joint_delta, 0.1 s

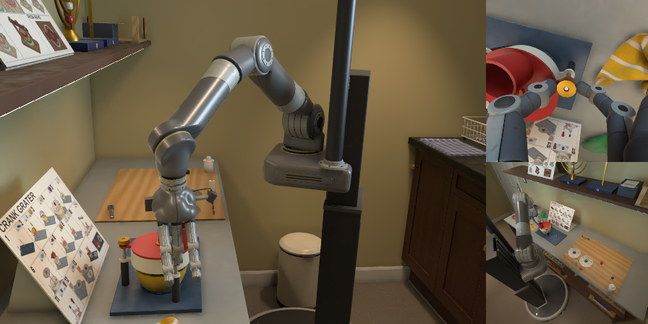R joints -68 49 8 73 -32 75 -64, 270 614 151, 3 -10 -99, -52 85 -10, 28, tips 0 -27 176, 30 123 159, 0 24 178, -30 125 157. Torso joints 791. Base. Camera -135 1535 672, 24 -93 -28, -96 -26 3

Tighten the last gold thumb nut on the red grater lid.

R500500500500500500500481t500532485i500495505m500455474r500493506 B500500500
